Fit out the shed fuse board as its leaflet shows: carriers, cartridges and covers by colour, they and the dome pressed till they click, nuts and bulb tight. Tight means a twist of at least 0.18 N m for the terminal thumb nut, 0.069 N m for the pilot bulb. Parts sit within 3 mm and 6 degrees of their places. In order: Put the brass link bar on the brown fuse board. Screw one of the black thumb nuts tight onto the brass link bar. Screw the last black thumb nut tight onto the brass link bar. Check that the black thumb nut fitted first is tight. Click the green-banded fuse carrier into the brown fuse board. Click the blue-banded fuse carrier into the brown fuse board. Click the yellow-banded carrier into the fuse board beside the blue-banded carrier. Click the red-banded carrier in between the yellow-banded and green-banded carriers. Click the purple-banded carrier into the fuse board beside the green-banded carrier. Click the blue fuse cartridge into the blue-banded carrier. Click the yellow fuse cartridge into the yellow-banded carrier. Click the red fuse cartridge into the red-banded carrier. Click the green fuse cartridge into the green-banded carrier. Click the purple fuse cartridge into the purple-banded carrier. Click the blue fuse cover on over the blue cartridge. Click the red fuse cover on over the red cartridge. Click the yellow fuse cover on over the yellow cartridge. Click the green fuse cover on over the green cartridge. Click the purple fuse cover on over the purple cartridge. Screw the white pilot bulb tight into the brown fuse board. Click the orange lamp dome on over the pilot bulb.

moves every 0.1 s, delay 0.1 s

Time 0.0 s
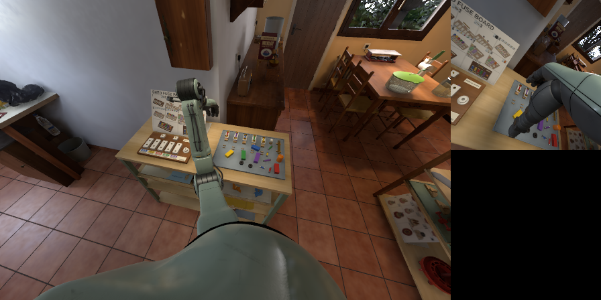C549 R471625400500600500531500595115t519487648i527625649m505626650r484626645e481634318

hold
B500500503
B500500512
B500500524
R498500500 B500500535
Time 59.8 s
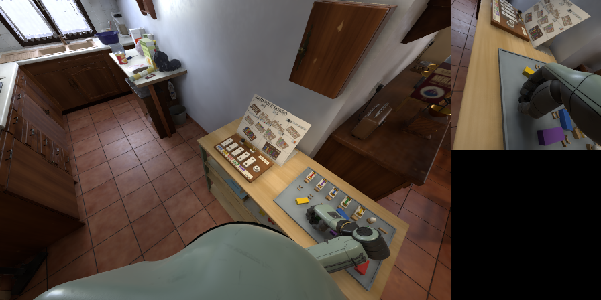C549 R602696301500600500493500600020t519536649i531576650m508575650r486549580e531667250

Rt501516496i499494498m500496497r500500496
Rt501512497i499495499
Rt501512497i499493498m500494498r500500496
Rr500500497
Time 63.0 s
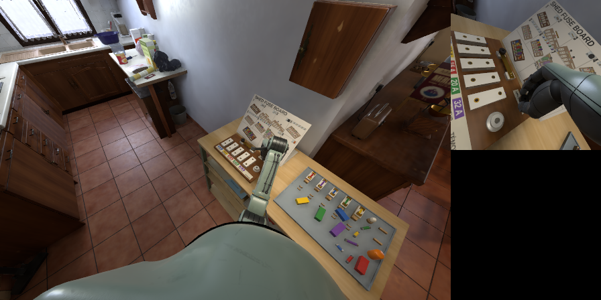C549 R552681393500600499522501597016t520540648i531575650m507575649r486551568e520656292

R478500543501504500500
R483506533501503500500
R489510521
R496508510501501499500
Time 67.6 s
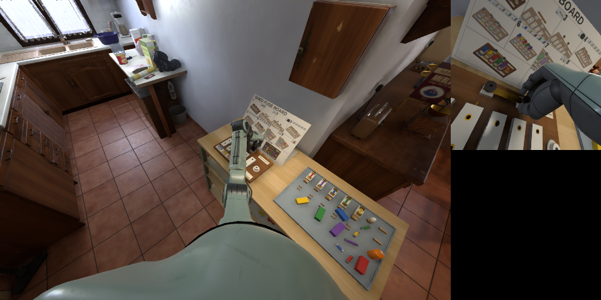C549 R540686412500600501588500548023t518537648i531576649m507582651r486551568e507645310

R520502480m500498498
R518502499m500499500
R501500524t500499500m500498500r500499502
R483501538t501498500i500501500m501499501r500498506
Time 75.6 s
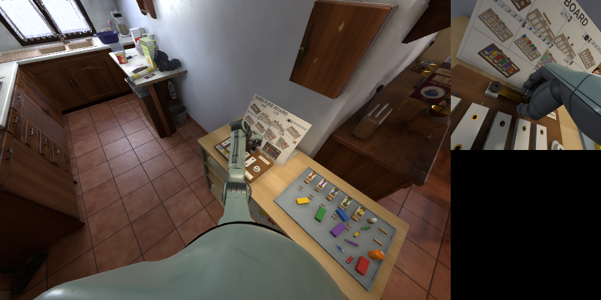C549 R541687410501600500587499549029t520533649i531580650m509584651r486549580e508647307

R523501485
R513501510
R494501532
R480500536
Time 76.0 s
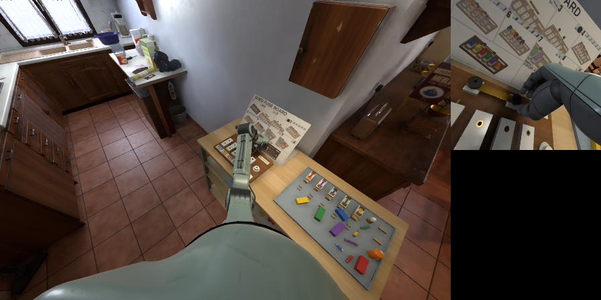C549 R546688412500600499587500548032t512528649i531579650m508579650r486549580e510645310

R476499518t508505500
R484500494t505506499
R502500470t501502500
R519499462
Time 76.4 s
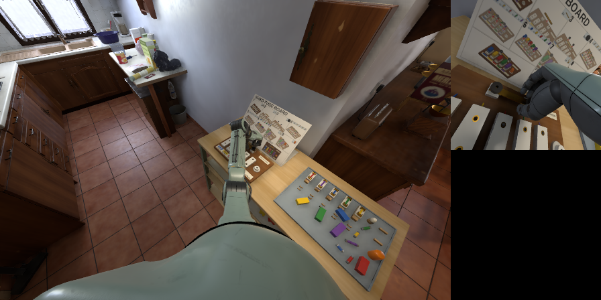C549 R540687411501600500587499549030t520533649i531579650m509585652r486549580e508646308

R524501477t499499500m499494498
R518501502
R500500527
R483501538
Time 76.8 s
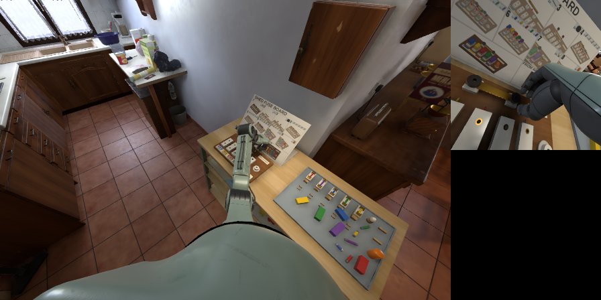C549 R546688411500600500587500548030t515530649i531579650m508579650r486549580e510646309

R476499524m500501500
R480499503t507508499
R496500487500496500500t502503500
R512499482500492500500t501501500
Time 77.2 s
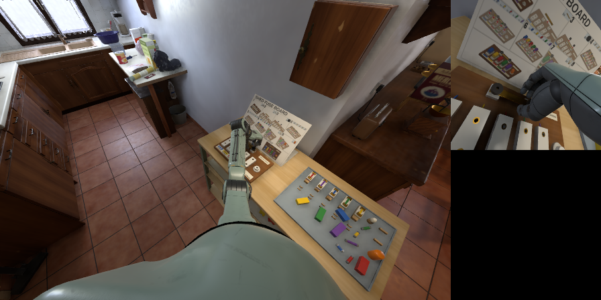C549 R539687414500600500586500551028t520533648i530579650m508581650r486549580e508644310

R514500486500494500500m500498500
hold
Rm500499500
hold
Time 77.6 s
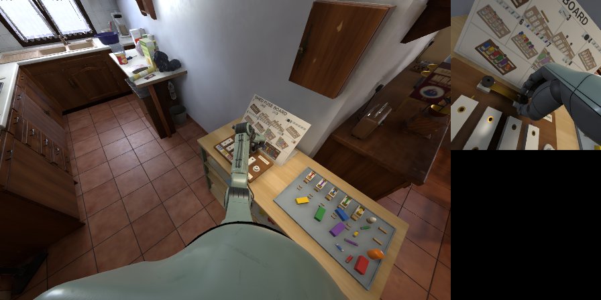C549 R542687411500600500583500555027t520533649i530579650m508579650r486549580e509648307

R500500500500499500500
R501499499500487500500
R501500499500473501500
R501500499500467501500
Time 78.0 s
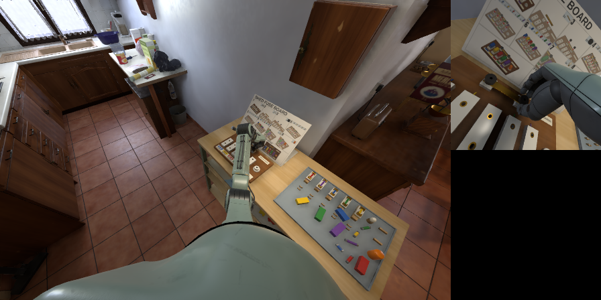C549 R542688411500600499570500571027t520533649i530579650m508579650r486549580e511650304

R501500500501467500500
R501500500501467500500
R500499500500473500500
R500500500500486501500
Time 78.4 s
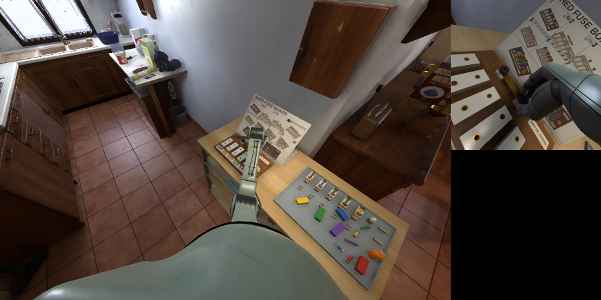C549 R543687411501600500531500595027t520533649i530579650m508579650r486549580e516652300

hold
R500500500
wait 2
Rt500501500i500498500m500499500
Rt500504500i500495500m500495500
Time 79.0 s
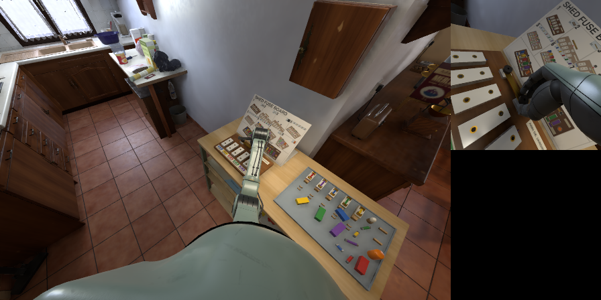C549 R543687411500600500528500596027t520533649i530579650m508579650r486549580e517651300

Ri500495500
Rt499504500i500495500m500495500
Rt499499500i500494500m500498500
Rt500504499i500498499m500498499
Rt501516495i499493497m500493496r500500497
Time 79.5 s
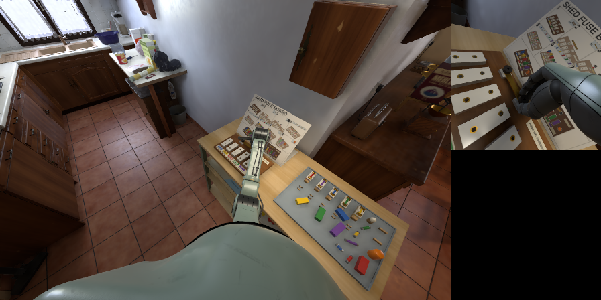C549 R543687411500600500528500596020t520534649i531573651m508575650r486549580e517651300

R500500499t503528490i498489495m499488494
Rt503531489i498486495m499486494r500500496
Rr500500497
R500499500500501500500t502528490r500500497
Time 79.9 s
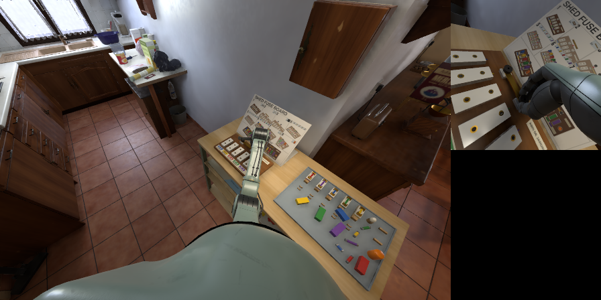C549 R543688411500600500528500596016t520538648i531573649m508574649r486549576e517652300

R500499500500511500500r500500497
R500499500500522500500r500501497
R500499500500527499500
R500499500500529499500t505528490r500501497
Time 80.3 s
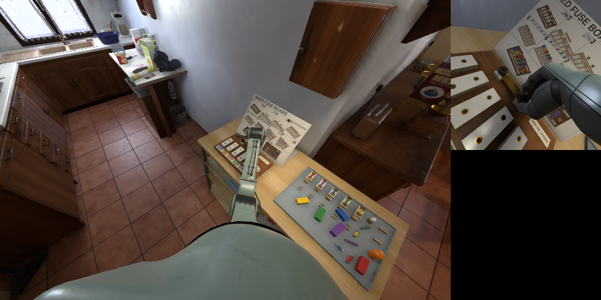C549 R543688411500600500553500585016t518538648i532572649m508574649r486550572e514651301

R500499500500529500500
R500499500500528500500r500501497
R500499500500529500500
R500499500499529500500
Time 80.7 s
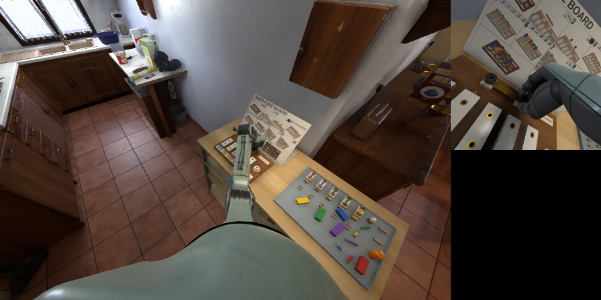C549 R542688411499600501584500554015t517539648i532572649m508574649r486551569e509648307

R500499501499529499500t508527490r500501498
R500499500500527499500
R500498500500517500500
R500498500499507500500t511527490
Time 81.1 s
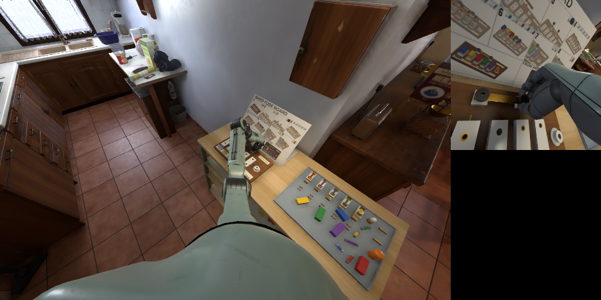C549 R542688411500600501598500522014t515539648i532571649m508574650r486552567e507641314

hold
R500499499500500500500
hold
Rt512527489m499485493
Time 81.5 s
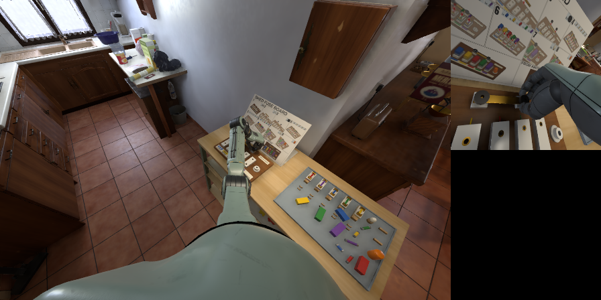C549 R542688411500600500598500520014t516539648i532571649m508574650r486552567e507640315

Rt510522493i497490497m499488495
Rt504509498i499496499m500495498
Rt499500500i500500499m501500500
Rt500499500i500500499m501501500
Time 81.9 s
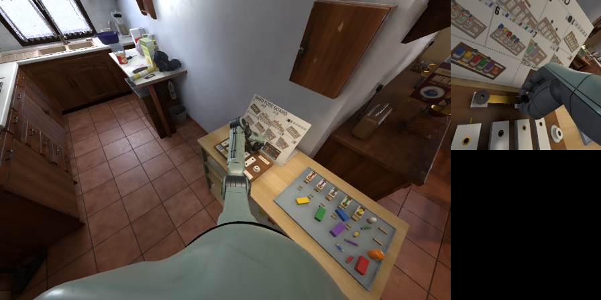C549 R542688411500600500598500520016t515538648i532572649m508575650r486552567e507640315

Ri500501500m500501500
Rt501500500i500501500m500501500
R500499500t501498500i500503500m500503500
Rt501496500i500504500m500504500
Ri499504500
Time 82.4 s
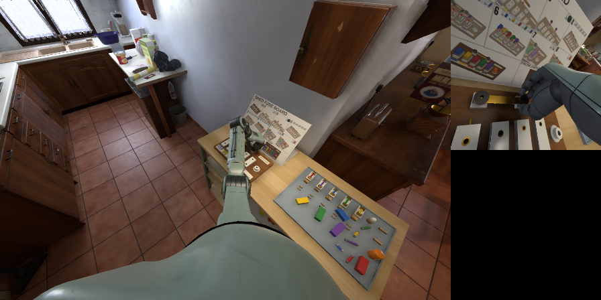C549 R542687411500600500598500519023t516535648i532575649m508578650r486552567e507639316

Rt501498500m500501500r500499503
R500500500500499500500t502499500i499502500r500499506
R500500499500493500500t503500501r500499506
R500500499500485500500r500499507
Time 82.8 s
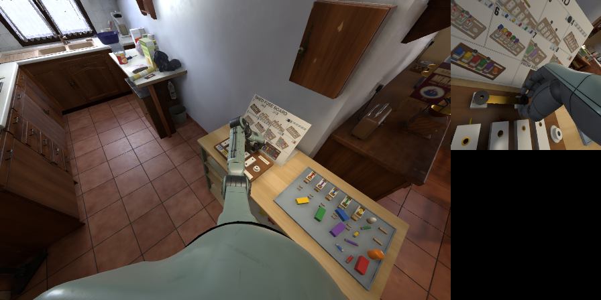C549 R542687411500600500597500524027t518533648i531578649m508579650r486551572e507641314

R500500500500476500500i500501501r500499506
R501500499500468500500t501500500r500499505
R501500499500465501500r500499504
R501500499501465501500
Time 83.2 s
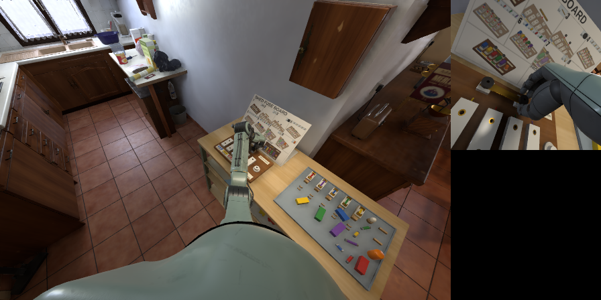C549 R542687411500600499582500558027t519533649i531580650m508579650r486549578e509647308

R501500499501469500500
R501500500501482500500
hold
hold
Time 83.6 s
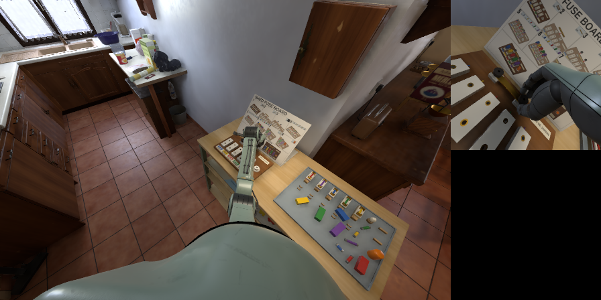C549 R543687411500600500556500583028t519533649i531580650m508579650r486549580e513651302

hold
hold
Rt500503500i499497500m500498500
Rt500505500i499494500m500495500
Rt500505500i500494500m500495500
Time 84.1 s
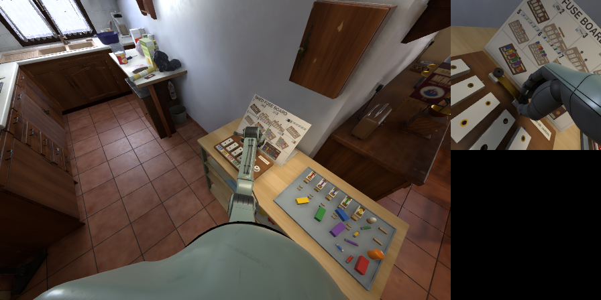C549 R543687411500600500556500583025t519534649i531578650m508578650r486549580e513651301

Rt500505500i500494500m500495500
Rt500500499i500499500m500495500
Rt500502499i499497499m500499499
Rt501514496i499492497m500495497r500500498
Rt503525492i498487495m499491495r500500496
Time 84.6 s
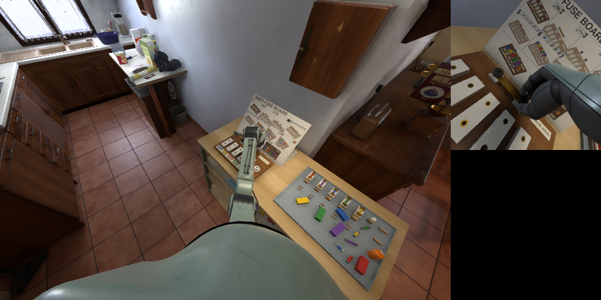C549 R543687411500600500556500583018t519536649i531574650m508574650r486549580e513651301

R499500499500499500500t502523493i498488496
Rt503522493r500500496
R500499500i498488496m500490496r500500497
Rr500500497
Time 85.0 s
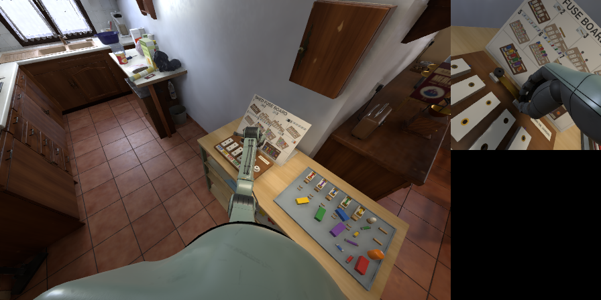C549 R542687411500600500556500583016t519538648i531574650m507573649r486549575e513651301

R500499500500503500500r500501497
R500499500500512500500
R500499500500521500500t503521493m500491496r500501497
R500499500500525500500
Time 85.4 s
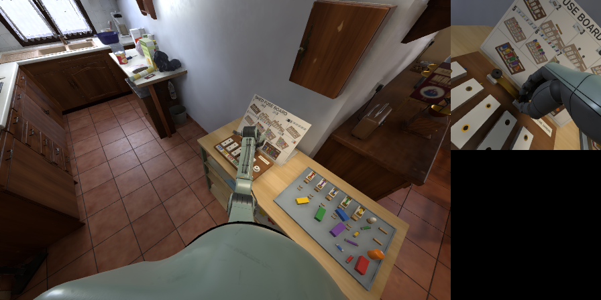C549 R542687411500600500569500572016t517538648i532573650m508573649r486550571e511650303

R500499500500526500500t506524492i497487496m499489495r500501497
R500499500499526500500t509526491i497486495m499486494r500501497
R500499500499526500500t511529490i497485495m499485494
R500499499499526500500t512529489m499484493r500501499
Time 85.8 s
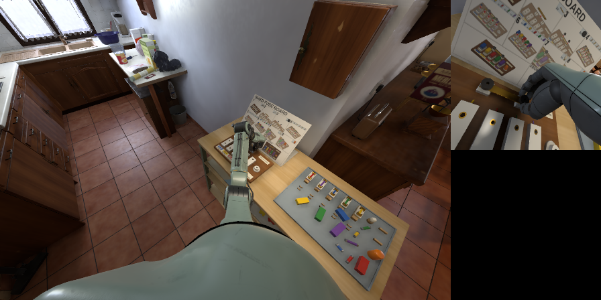C549 R542687411499600500589500545015t513539648i531572650m508575650r486551568e509647308

R500499499500524499500
R500499499500515499500t514529489
hold
Rt516529489
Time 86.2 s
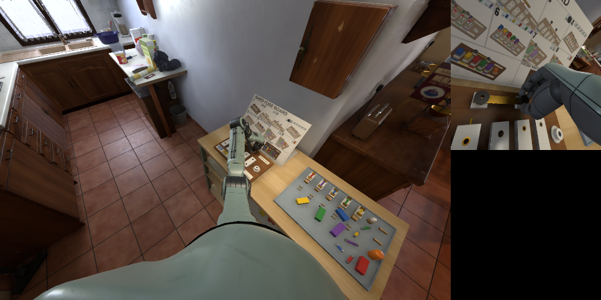C549 R543687411501600501598499519015t512539648i532571650m509575650r486552568e507640315

hold
Rt512521493i497490496m499488495
R500500499t504506499i499497499m500496499
Rt500499500i500501500m500501500
hold
Ri500501500m500501500
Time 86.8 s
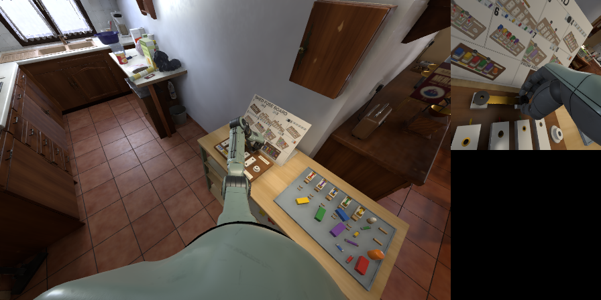C549 R543687411501600500598499519018t512537648i532572650m509576650r486552568e507640315

Rt501500500i500501500m500501500
Rt500497500i500503500m500503500
Rt503493500i500509499m500507499r500498504
Rt506491501i499511500m500507500r500497507
Rt506495501i499507500m500504500r500497508
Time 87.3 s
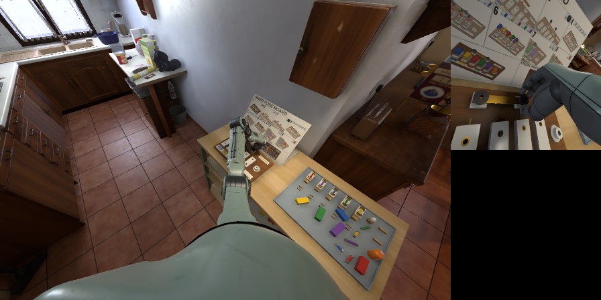C549 R542687411500600500598500519031t514531648i532581650m509582650r486550571e507640315

Ri499502500r500499507
Rt502501500r500500505
hold
Rt501500500m499499500r500500502
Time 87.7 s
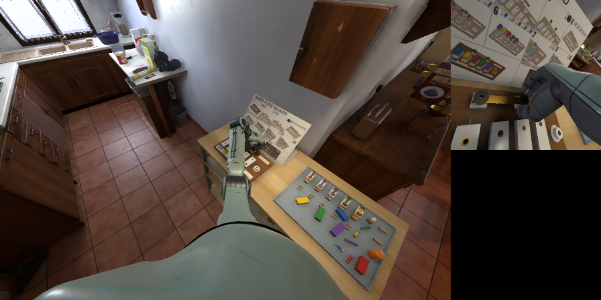C549 R542687411500600500598500519034t518530649i531583650m509583650r486549578e507640315

R500498500t501500500
R500492500
R499486501500499501500
R498483502500494500500
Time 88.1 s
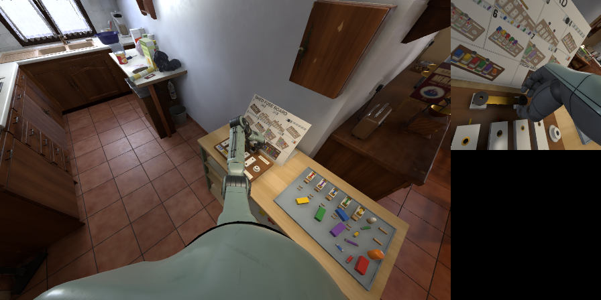C549 R542684411500600500598500520034t519530649i531583650m508583650r486548579e507639316

R498483503500489500500
R495488505499485500500
R494493509500483500500
R493497510500482500500
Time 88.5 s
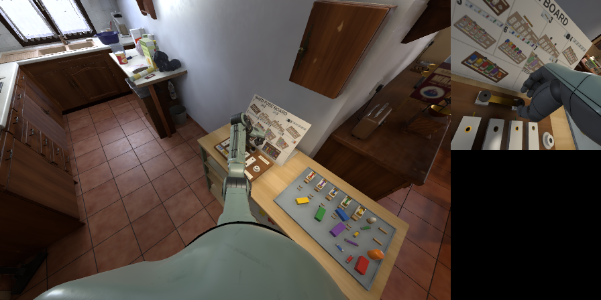C549 R540679414500600500592500540034t519530649i531583650m508583650r486548579e507641314

R492499510500481500500
R492499509501481500500
R493500509501482501500
R493500510500482501500
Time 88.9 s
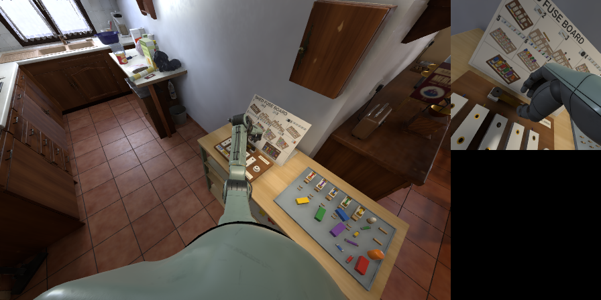C549 R537678418500600500577500564034t519530649i531583650m508583650r486548579e508643312

R492500510500482500500
R491500510501482500500
R492501509501482501500
R493501509500482501500
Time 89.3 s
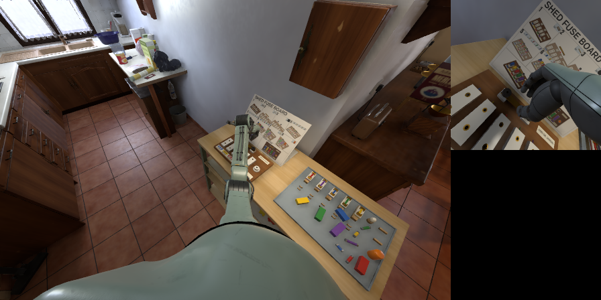C549 R533679422500600500556500583034t519530649i531583650m508583650r486548579e510643312

R493501510500482500500
R492501510501481500500
R492503509501482501500
R492503509500482501500
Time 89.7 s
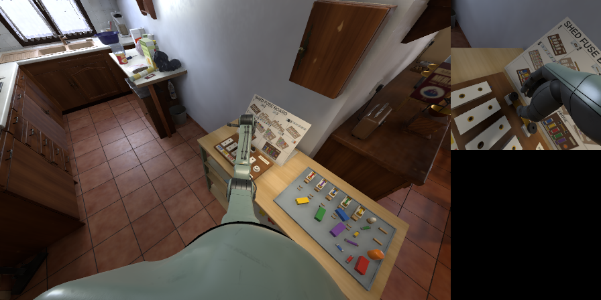C549 R529679427500600500530500595034t519530649i531583650m508583650r486548579e512641314

R493504508500483500500
R495507507501486500500
R496510505501489501500
R498507503
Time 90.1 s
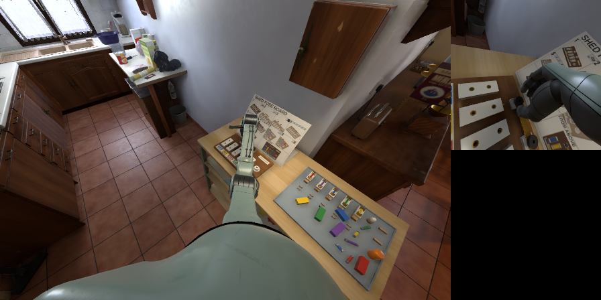C549 R527683430500600500508500600034t519530649i531583650m508583650r486548579e514638316

hold
R500500499500500500500
R500500499
R500501500t500502500i500499500m500498500
R500505500t501500500m501500500
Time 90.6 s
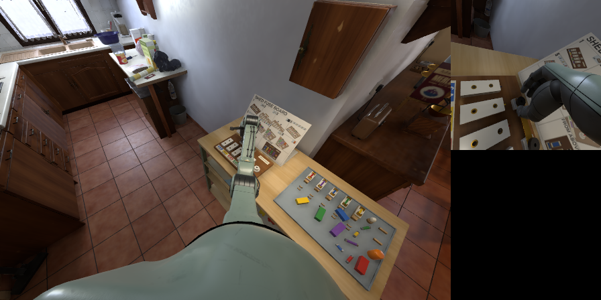C549 R527683430500600500507500600034t519530649i531583650m508583650r486548579e515638316

R500509500t501508499i499497500m500496499r500500499
R500510500t500501500i500500501m500498500r501500500
R500508500m500499500
Rt500509498i500495499m500495499r500500499
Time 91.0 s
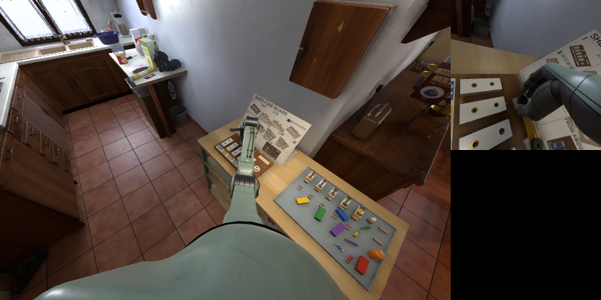C549 R527686430500600500507500600027t520534648i531581650m508580649r486548579e515639316

Rt499500500i500497499m500500501r500500501
Rt500507499i499495499m500496499r500500499
Rt500496501i500501501m500502501r500500501
hold
Rt500495501
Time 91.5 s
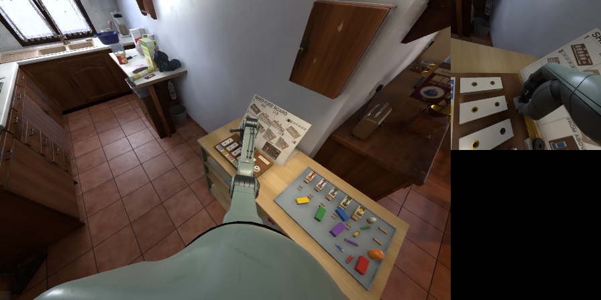C549 R527687430500600500507500600027t520533649i531579650m508579650r487548580e514639315

Rt500501501i500498500m500498500
Rt500505500i500494500m500494500
Rt500506500
Rt500506500i500494500m500499500
Rt500501499i500498499m500498499
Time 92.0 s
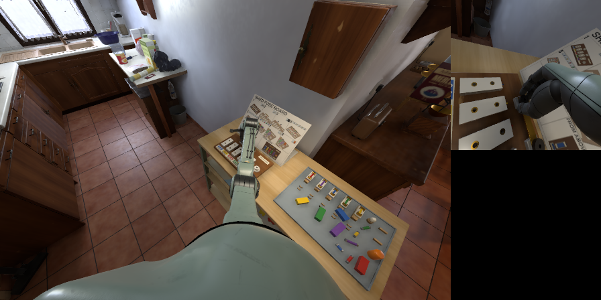C549 R527687430500600500507500600019t520537650i531574651m508576651r487548580e514639315

Rt501513496i499494498m500493497r500500498
Rt502523492i498489496m499487495r500500496
Rt502522493
Rr500500496
Rr500500497
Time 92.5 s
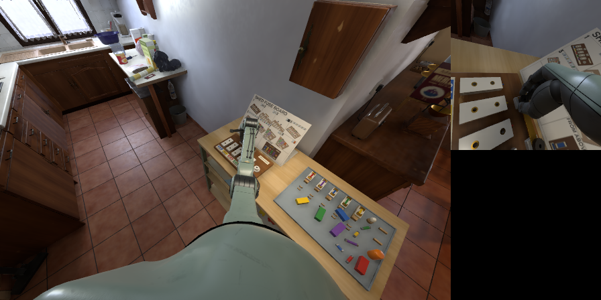C549 R527687430500600500507500600016t520538648i531573650m508574650r487549576e514639315

Rr500500497
Rr500501497
R500500500500502500500
R500500500500512500500r500501497
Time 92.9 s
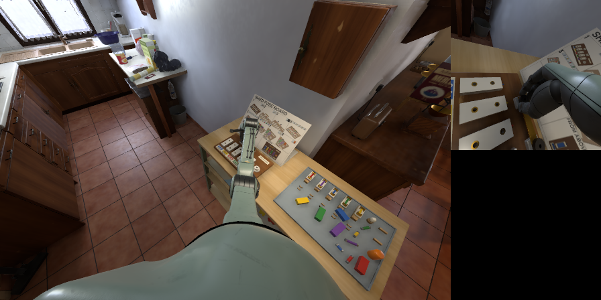C549 R527687430500600500507500600016t520538648i531573650m507574650r487549572e514639315

R500500500500522500500
R500500500500525500500m500490496r500501497
R500500500500526500500
R501499500500526499500t507523492i498489496m500488495r500501498
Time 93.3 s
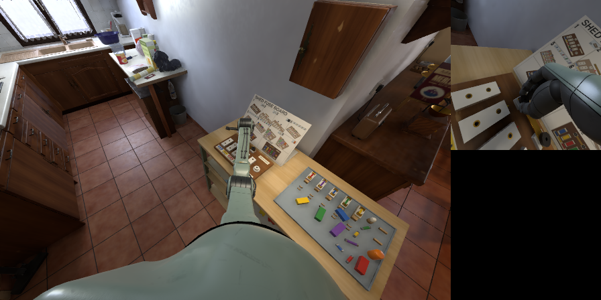C549 R527687430499600500538500593015t515539648i531572650m508575650r487550569e510639316

R501499500499526499500t510526491i498489496m499485494r500501499
R501500500499526500500t511529489i497488495m499484492
R501499500500524500500t512529490
R501499499500514499500t514529489i497489496
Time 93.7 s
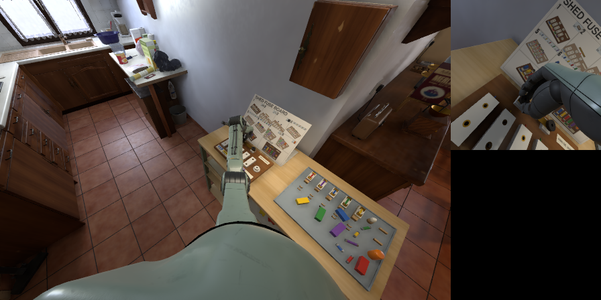C549 R526688430499600500570500572014t512540648i531570649m508575650r487551568e505635320

Rt515529489
hold
Rt517529489m499483493
R501499499500500500500
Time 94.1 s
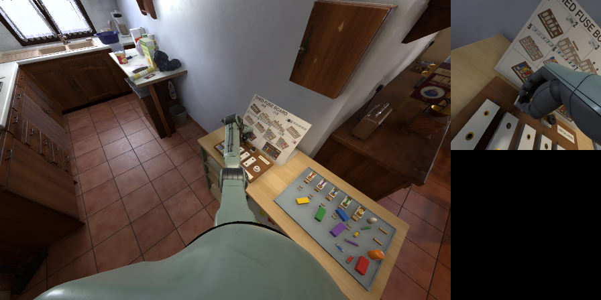C549 R526688430500600500575500567014t512540647i532570649m508576650r487551568e504634321

hold
Rt518529489i497488495
hold
Rt515524492i497490496m499486494
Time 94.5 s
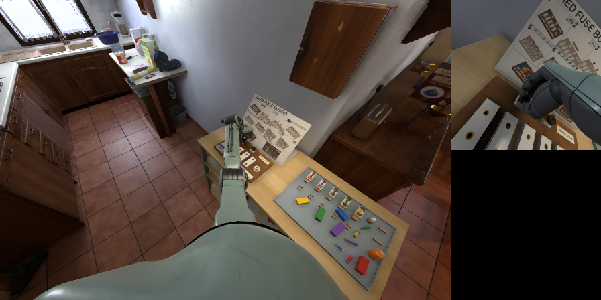C549 R526688430500600501574499567014t513540648i532570649m508576650r487551568e504634320

Rt506509498i499496499m500495498
R502500499499502500500t499500500i500501500m500501500
Rt500499500
Ri499501500m500501500
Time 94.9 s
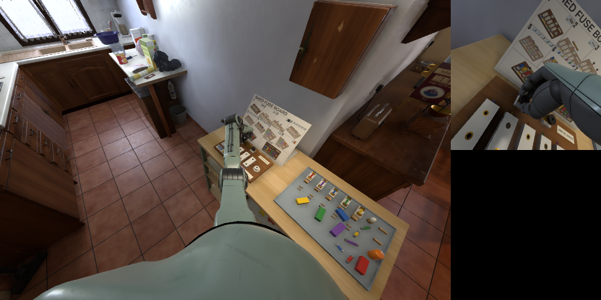C549 R526687430500600500575500566016t512538648i532571649m508577650r487551568e504634321

Rt501499500i499501500m500501500
Rt501498500i499503500m500502500
Rt503493500i500508500m500506500r500499503
R501500499500500501500t506489500i500512500m500509500r500499506
